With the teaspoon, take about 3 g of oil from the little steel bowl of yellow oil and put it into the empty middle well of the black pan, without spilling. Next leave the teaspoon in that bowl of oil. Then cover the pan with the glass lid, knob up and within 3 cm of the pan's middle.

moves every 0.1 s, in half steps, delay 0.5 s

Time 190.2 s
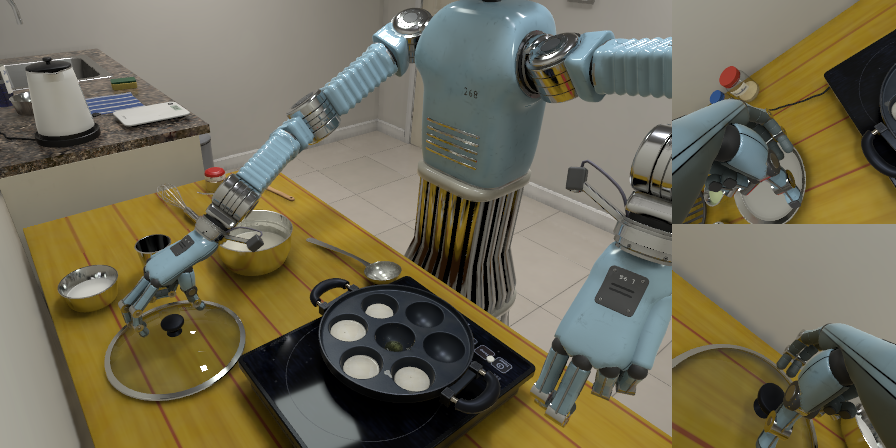C531 R420648414500600500419500441086t516536627i526639627m507638627r491563571l479561563e483584502 L563602342532588534561453564050t514441629i525374628m507374628r490437564l479438556e627532399

R500500500t500505500i500495500m500495500
Rt500505500i500495500m500495500
Rt500505500i500495500m500495500
Rt499505500i500495500m500495500
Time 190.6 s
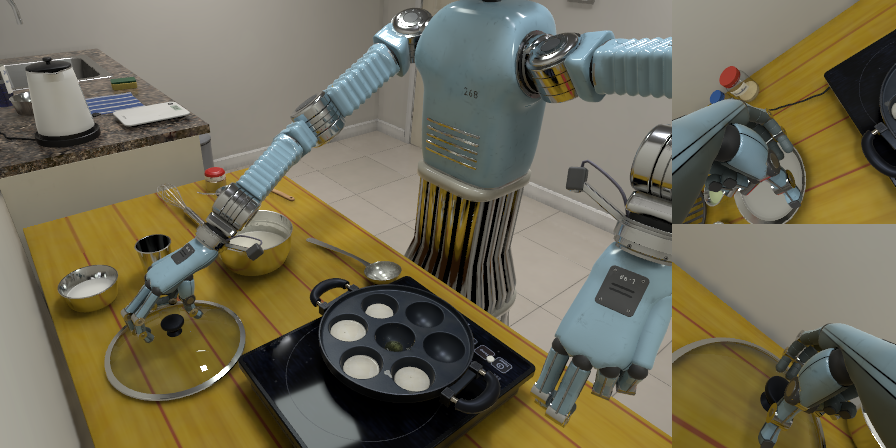C531 R420652414500600500419500441073t517543628i526633627m507632627r491563571l479561563e486584500 L563602342532588534561453564050t514441629i525374628m507374628r490437564l479438556e627532399

Rt499505500i500495500m500495500
Rt500505500i500495500m500495500
Rt500505499i500495500m500495500
Rt500504499i500495500m500495500
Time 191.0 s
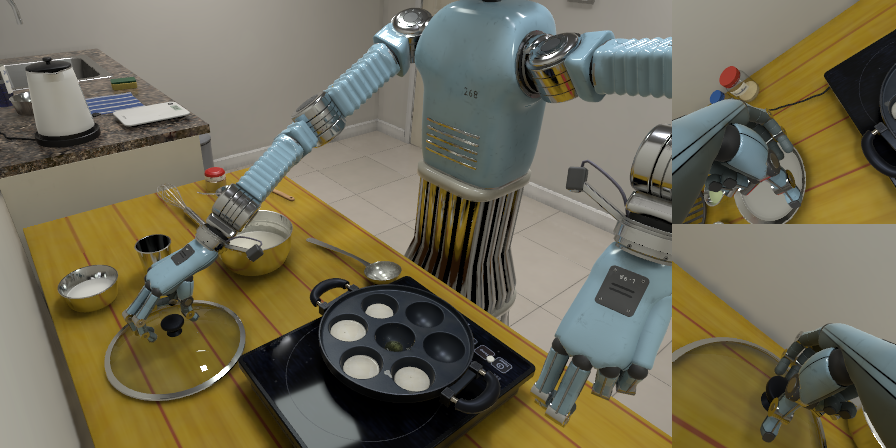C531 R419652414500600500419500441060t517549628i526626627m507625627r491563571l479561563e486584500 L563602342532588535561453564050t514441629i525374628m507374628r490437564l479438556e627532399

Rt500499500i500495500m500495500
Ri500495500m500495500
Ri500495500m500495500
Ri500495500m500495500
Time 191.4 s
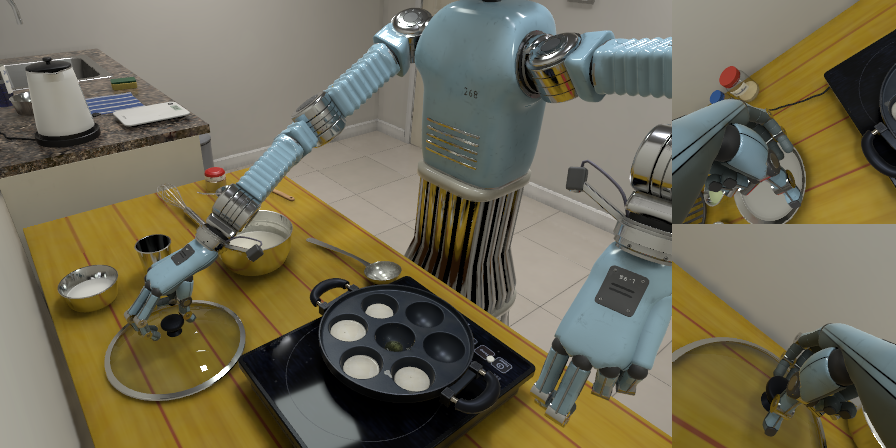C531 R420652414500600500419500441047t516555628i526620627m507619627r491563571l479561563e486584500 L563602342532588535561453564050t514441629i525374628m507374628r490437564l479438556e627532399

Ri500495500m500495500
Ri500500501m500495500
Ri500501500m500495500
Rm500495500
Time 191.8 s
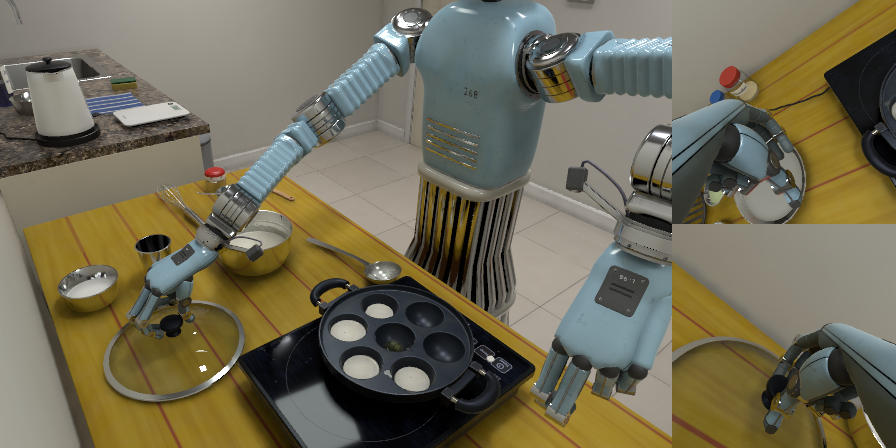C531 R419652414500600500419500441041t516555628i526613627m507612627r491563571l479561563e486584500 L563602342532588535561453564050t514441629i525374628m507374628r490437564l479438556e627532399

Rm500495500
Rm500495500
Rm500494500
Rm500494499
